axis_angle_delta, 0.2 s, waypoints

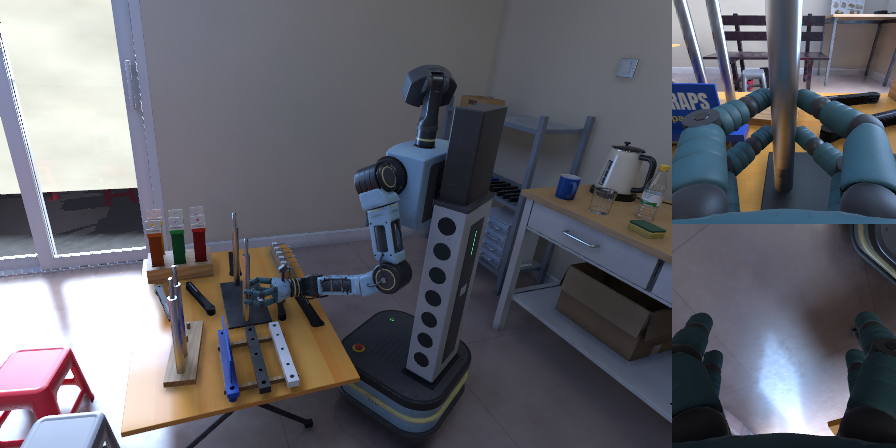R 406 -301 581, -1 0 -100, -53 85 0, 112, tips 19 -66 131, 19 66 131, -19 66 131, -19 -66 131. L 341 483 571, 50 87 2, 87 -50 -1, 15, tips 19 16 129, 19 -16 130, -19 -16 130, -19 16 130. Base. Camera -519 1167 1303, 56 -72 -40, -77 -63 6

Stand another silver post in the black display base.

right position: 0.0 0.0 0.0; rotation: 0.51 0.86 0.02 0.1
left position: -0.1 -0.1 -0.4; rotation: -0.57 0.81 -0.10 0.4; gripper: 0.1; thumb: 0.0 -2.0 -1.0; index: 0.0 3.3 -2.0; middle: 0.0 3.2 -1.9; ring: 0.0 -3.1 -1.8
